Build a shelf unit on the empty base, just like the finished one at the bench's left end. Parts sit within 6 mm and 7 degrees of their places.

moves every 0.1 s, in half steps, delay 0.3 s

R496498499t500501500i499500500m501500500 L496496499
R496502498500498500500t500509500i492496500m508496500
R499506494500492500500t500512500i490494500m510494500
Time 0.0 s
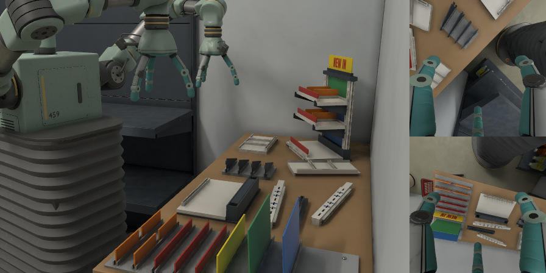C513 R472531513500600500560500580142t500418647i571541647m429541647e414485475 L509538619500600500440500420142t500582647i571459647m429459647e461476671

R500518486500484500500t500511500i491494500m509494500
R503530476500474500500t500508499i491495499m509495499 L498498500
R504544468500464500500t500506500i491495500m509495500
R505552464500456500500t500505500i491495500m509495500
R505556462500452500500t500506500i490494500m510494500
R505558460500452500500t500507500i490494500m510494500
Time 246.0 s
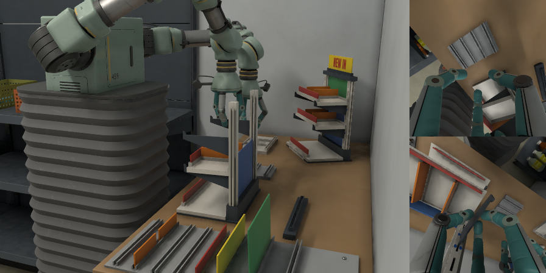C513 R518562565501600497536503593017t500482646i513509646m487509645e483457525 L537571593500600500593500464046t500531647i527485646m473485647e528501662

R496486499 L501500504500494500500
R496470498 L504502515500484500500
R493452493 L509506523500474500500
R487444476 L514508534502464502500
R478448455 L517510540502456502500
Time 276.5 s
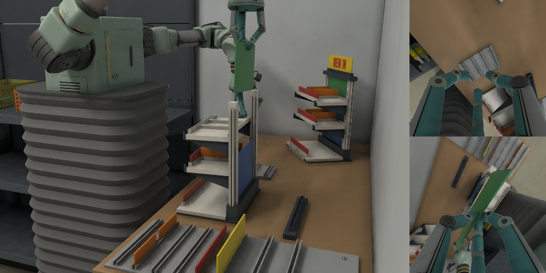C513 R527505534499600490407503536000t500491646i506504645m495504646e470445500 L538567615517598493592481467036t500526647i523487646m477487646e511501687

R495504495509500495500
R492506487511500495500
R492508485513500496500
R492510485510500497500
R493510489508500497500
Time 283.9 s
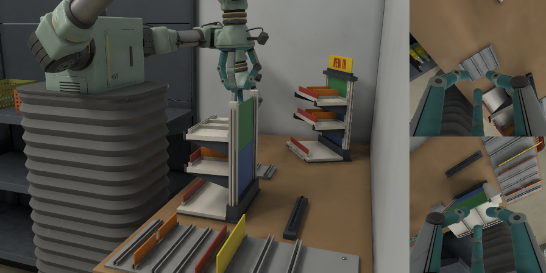C513 R521528519505600498403505476036t500474646i522513646m478513646e465457474 L538567615517598493592481467036t500526647i523487646m477487646e511501687

R482498455496450499500
R482500455496450499500
R482502455498450500500
R482504455498450500500
R482506455496450501500
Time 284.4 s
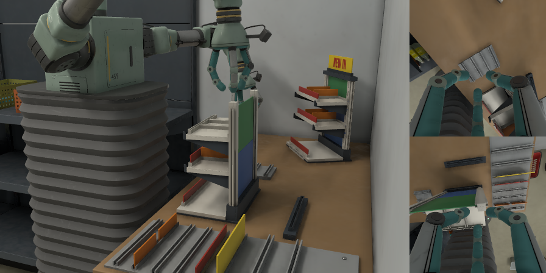C513 R517527510506600498418504444036t500474646i522513646m478513646e459457467 L538567615517598493592481467036t500526647i523487646m477487646e511501687

R483510456496452501500
R485512456496450501500
R485516456496450499500e481510477
R485520456496450499500e481512477
R485524456496450499500e483514478
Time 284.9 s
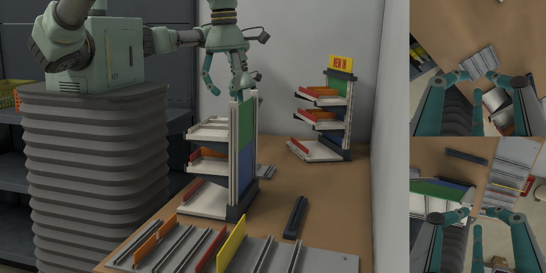C513 R514529500507600498445502416036t500474646i522513646m478513646e452459460 L538567615517598493592481467036t500526647i523487646m477487646e511501687

R485530456498450502500
R487534458498450502500
R487540458498450502500
R487542458496452501500
R489546458496450501500
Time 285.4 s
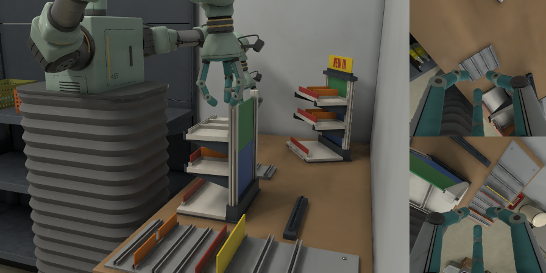C513 R512534491507600498479500402036t500474646i522513646m478513646e448463455 L538567615517598493592481467036t500526647i523487646m477487646e511501687

R489552460496450501500
R489558460498450504500
R489562460498450502500
R491566461498450502500
R491568463498450502500
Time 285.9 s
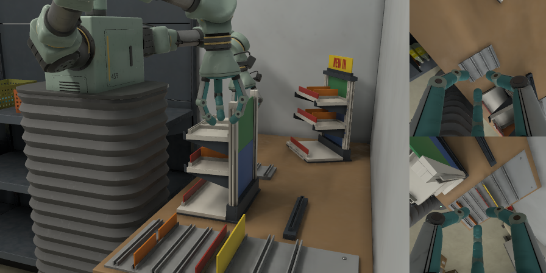C513 R510544483507600498514497401036t500474646i522513646m478513646e445469450 L538567615517598493592481467036t500526647i523487646m477487646e511501687

R490574465498452504500
R490578465498452504500
R490582465499450504500e504560482
R489586462500450502500e504566482
R490588465500450502500e504566484
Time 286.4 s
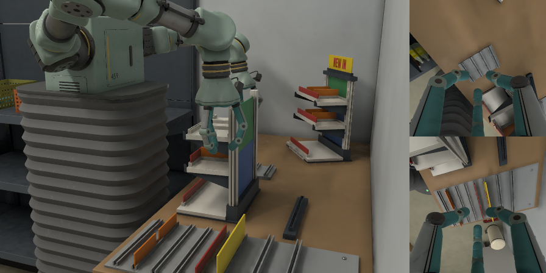C513 R508558475505600499548496412036t500474646i522513646m478513646e445477446 L538567615517598493592481467036t500526647i523487646m477487646e511501687

R488590464500450502500e505558489
R488592464500450502500
R488594466499450504500
R490590468500454502500
R492582471500458502500
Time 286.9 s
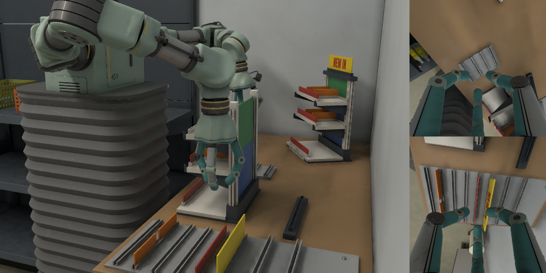C513 R507577467503600500576498435036t500474646i522513646m478513646e445489443 L538567615517598493592481467036t500526647i523487646m477487646e511501687

R493564477500468502500
R494544485500476502500
R495522493
hold
hold
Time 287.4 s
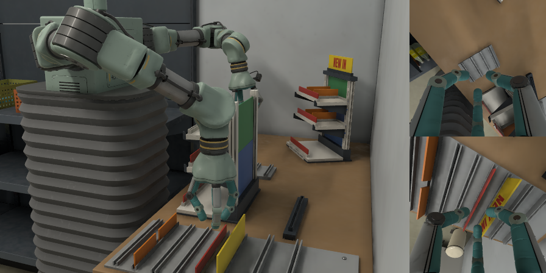C513 R505593461501600501591500459036t500474646i522513646m478513646e447498443 L538567615517598493592481467036t500526647i523487646m477487646e511501687

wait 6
R500498502
hold
hold
R500496502
hold
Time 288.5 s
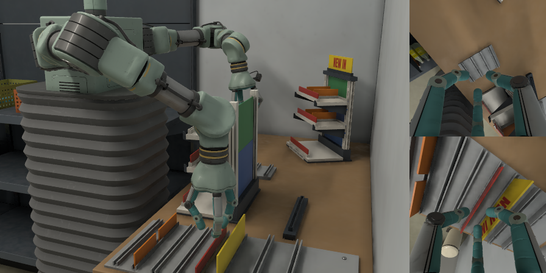C513 R505596460500600500593500464036t500474646i522513646m478513646e448499443 L538567615517598493592481467036t500526647i523487646m477487646e511501687

hold
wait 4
R496508499t500504500i497498500m503498500
R496518499
R496534501500500498500t500504500i497498500
R498544502t500504500i497498500m503498500
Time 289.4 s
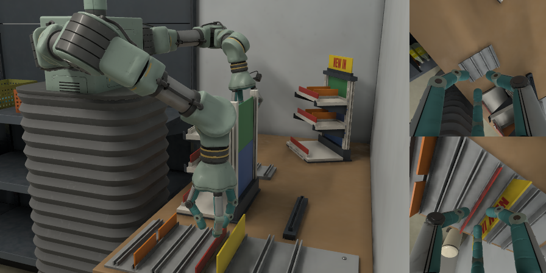C513 R505596461500600500593500464036t500474646i522513646m478513646e448499443 L538567615517598493592481467036t500526647i523487646m477487646e511501687

R500548502t500504500i497498500m503498500
R500546500t500504500i497498500
R498534500t500504500i496498500m503498500
R498522500t500504500i496498500m503498500
R498510500t500504500i496498500m503498500
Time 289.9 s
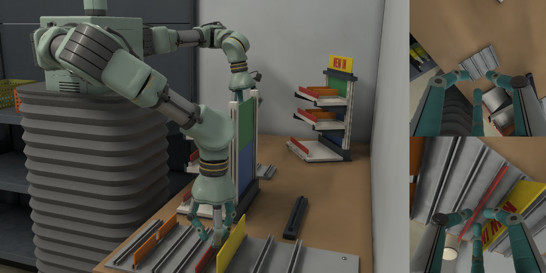C513 R505604461501600501593500464024t500481646i518510646m482510646e449504443 L538567615517598493592481467036t500526647i523487646m477487646e511501687

Rt500504500i496497500m504498500
Rt500504500i496497500
Rt500504500i496497500m504498500
R496498501t500504500i496498500m504498500
Rt500499500i500499500
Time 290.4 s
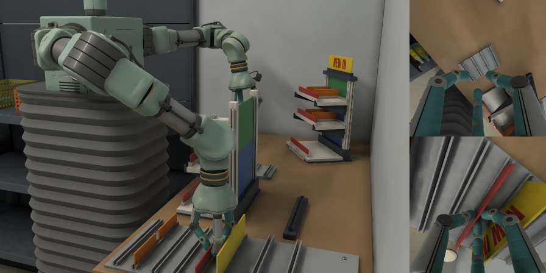C513 R505608461501600501593499464013t500487646i512507646m486507646e450507444 L538567615517598493592481467036t500526647i523487646m477487646e511501687

Rt500499500m504498500
R498496500i501500500m504497500
R498490500m504497500
R498478500m505497500
R498458502t500502499i498499499m502498499
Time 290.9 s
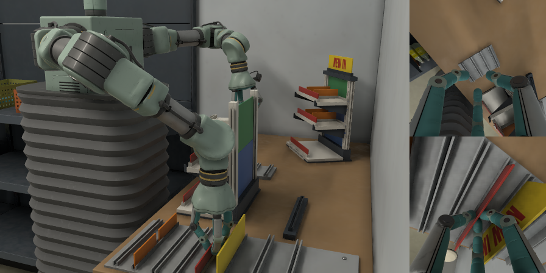C513 R505608461501600501593499464008t500487647i511506647m490506647e450507444 L538567615517598493592481467036t500526647i523487646m477487646e511501687

R496438503t500511495i487493493m512493492
R493414509t500519489i478487484m521487482
R488398517t500524485i474484478m526484476
R480382528t500522486m525484478
R475374537i476486480
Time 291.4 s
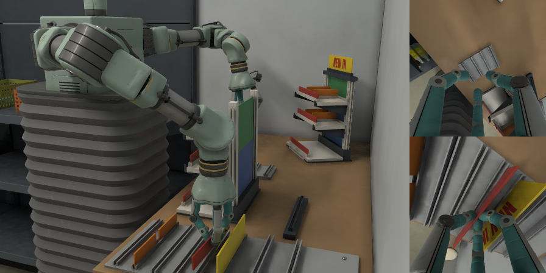C513 R505600461501600500593499464001t500489646i507505645m495504646e448502443 L538567615517598493592481467036t500526647i523487646m477487646e511501687

R472368545
R472366549502500500500e471420504
R473368557e475420509
R474372563502500498500e480424514
R476380576
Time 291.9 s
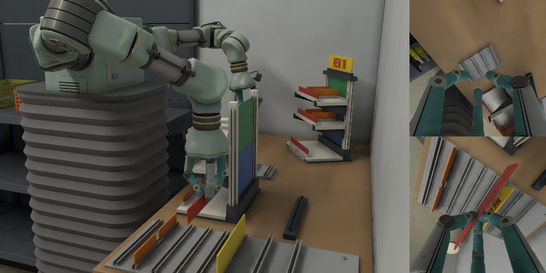C513 R501577467501600500593499464000t500490646i506504644m496504645e442490442 L538567615517598493592481467036t500526647i523487646m477487646e511501687

R479390586
R485406603
R489422616502500500500
R496442628
R499460635
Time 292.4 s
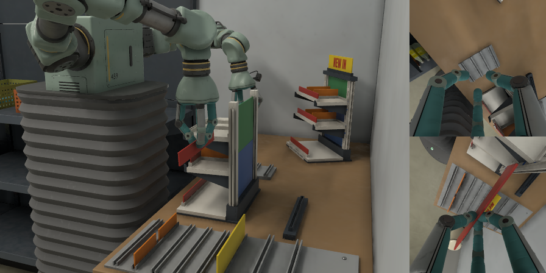C513 R497553482503600501593498464000t500490646i506504644m496504645e438474444 L538566615517598493592481467036t500526647i523487646m477487646e511501687

R502478639
R506492642502500498500e591480576
R510502642
R512510641
R513514633
